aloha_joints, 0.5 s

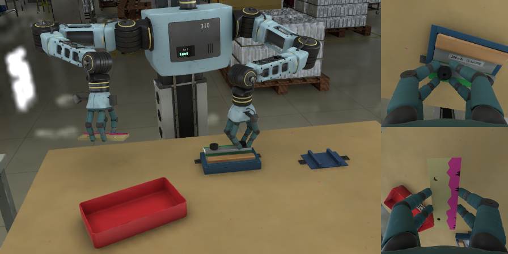R joints 76 109 -83 141 76 -74 -113, 333 -390 910, 23 -9 -97, -81 53 -24, 43, tips 18 -30 131, 19 30 131, -19 30 131, -19 -30 131. L joints 73 24 -87 99 74 -89 166, 429 35 843, 0 0 -100, 2 -100 0, 16, tips 19 16 131, 19 -16 131, -19 -16 131, -19 17 131. Torso joints 662. Base. Camera 1438 -458 1412, -87 28 -42, 32 94 -5
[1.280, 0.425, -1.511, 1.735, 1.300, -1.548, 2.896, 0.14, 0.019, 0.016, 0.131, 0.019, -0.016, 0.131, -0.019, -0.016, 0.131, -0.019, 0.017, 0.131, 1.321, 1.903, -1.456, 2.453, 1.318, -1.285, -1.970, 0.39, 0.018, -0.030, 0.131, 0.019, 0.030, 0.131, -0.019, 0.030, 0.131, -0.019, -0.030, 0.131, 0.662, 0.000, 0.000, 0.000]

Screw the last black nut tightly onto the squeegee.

[1.285, 0.421, -1.516, 1.732, 1.303, -1.548, 2.827, 0.00, 0.019, 0.005, 0.131, 0.019, -0.006, 0.131, -0.019, -0.007, 0.131, -0.019, 0.006, 0.131, 1.322, 1.903, -1.456, 2.454, 1.319, -1.286, -1.970, 0.26, 0.018, -0.016, 0.128, 0.019, 0.006, 0.123, -0.019, 0.006, 0.124, -0.019, -0.007, 0.124, 0.662, 0.000, 0.000, 0.000]
